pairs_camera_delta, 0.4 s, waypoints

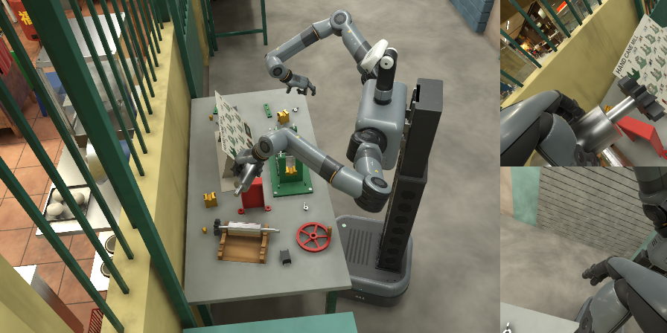R 241 -359 2108, 13 46 88, 99 4 -17, 96, tips 17 -13 122, 29 106 123, 6 106 125, -13 40 66. L -1 17 1618, 8 67 73, 91 25 -33, 46, tips 16 -13 124, 26 -76 125, 6 -76 124, -15 -77 121. Base. Camera 1547, -9 -68 -73

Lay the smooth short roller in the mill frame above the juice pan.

R: position x=-32 y=+19 z=+69 rotation rx=-4.4 ry=+14.7 rz=+20.3 thumb thumb_x=+0 thumb_y=+1 thumb_z=+1 index index_x=+0 index_y=-1 index_z=+1 middle middle_x=+0 middle_y=-1 middle_z=+0 ring ring_x=+0 ring_y=+1 ring_z=-1 | L: position x=+30 y=-66 z=+19 rotation rx=+2.2 ry=+17.2 rz=+18.5 grip=-15 thumb thumb_x=+6 thumb_y=-51 thumb_z=-19 index index_x=-2 index_y=+30 index_z=-10 middle middle_x=+0 middle_y=+17 middle_z=-5 ring ring_x=+1 ring_y=+9 ring_z=-2 | base forward=+0 left=+0 turn_left=+0.0
